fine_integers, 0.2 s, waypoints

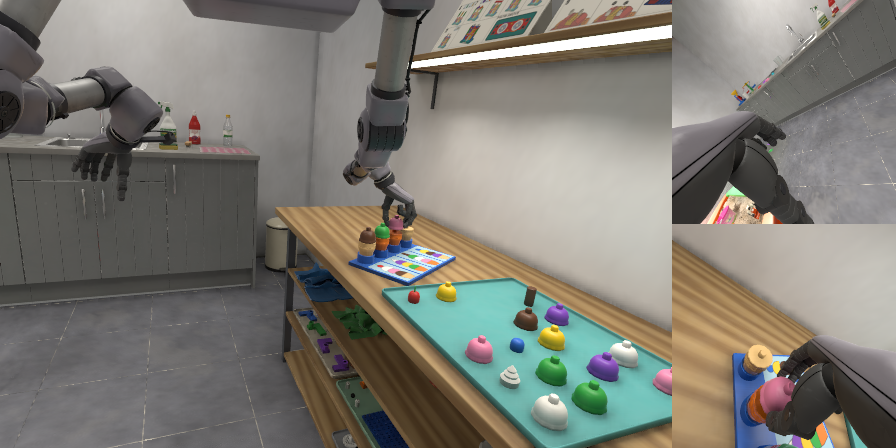R 503 -433 884, 0 0 -100, 0 -100 0, 41, tips 14 16 124, 23 73 126, 5 71 125, -12 41 59, -27 39 54. L 312 333 1008, 9 22 -97, -76 -61 -21, 96, tips 15 12 123, 26 -105 124, 5 -106 125, -16 -106 122, -40 -102 103. Base. Camera -678 14 1211, 94 -20 -27, -19 -98 8
50339,-43322,88427,31415,21,47,4106,1390,1592,12426,2278,7260,12552,500,7137,12512,-1152,4096,5939,-2738,3873,5434,31195,33334,100805,-26293,12385,147,9600,1502,1199,12309,2592,-10542,12444,500,-10619,12530,-1612,-10633,12168,-3972,-10202,10319,0,0,0

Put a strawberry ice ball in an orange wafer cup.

50340,-43321,87627,31417,20,63,2621,1417,2192,12355,2290,6999,12480,500,6816,12423,-1151,4099,5931,-2715,3880,5426,31193,33332,100802,-26297,12386,150,9600,1500,1194,12310,2592,-10540,12445,500,-10616,12531,-1611,-10633,12168,-3972,-10201,10319,7,10,-2
